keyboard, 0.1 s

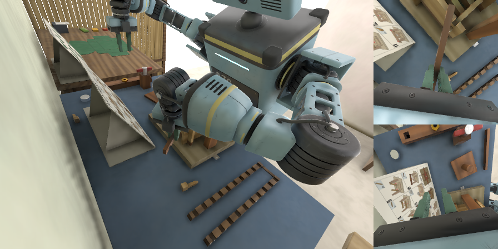R -249 269 803, 0 100 -1, 81 1 58, 28. L 1 402 409, 6 98 20, 95 0 -32, 11. Base. Camera 567, 7 65 76, 99 -11 0

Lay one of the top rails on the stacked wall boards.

L> d9 r2 w13 e4 x11
